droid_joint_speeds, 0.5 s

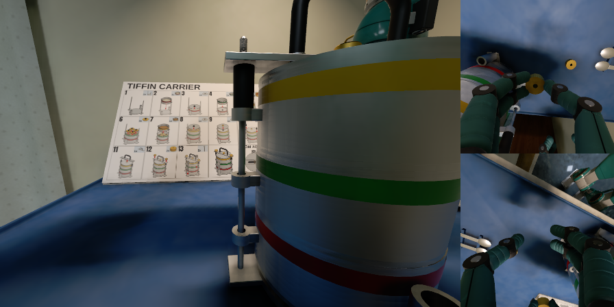R joints 127 86 -88 128 -69 85 107, 386 -222 143, 0 0 -100, -76 65 0, 36, tips 0 -27 145, 12 26 147, -12 26 146. L joints 133 23 -86 70 -67 88 9, 484 -105 151, 0 0 -100, 43 -90 0, 18, tips 0 17 145, 12 -18 147, -12 -18 146. Torso joints 415. Base. Head 16 11. Camera 190 26 152, 94 28 -18, 28 -96 0

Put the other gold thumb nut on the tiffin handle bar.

[0.00, 0.00, 0.00, 0.00, 0.00, 0.00, 0.00, 0.71, 0.000, 0.000, 0.000, 0.000, 0.000, 0.000, 0.000, 0.000, 0.000, 0.18, 0.45, 0.25, 0.52, 0.17, 0.26, -0.27, 0.98, 0.000, 0.000, 0.000, 0.000, 0.000, 0.000, 0.000, 0.000, 0.000, 0.000, 0.000, 0.000, 0.000, 0.00, 0.00]
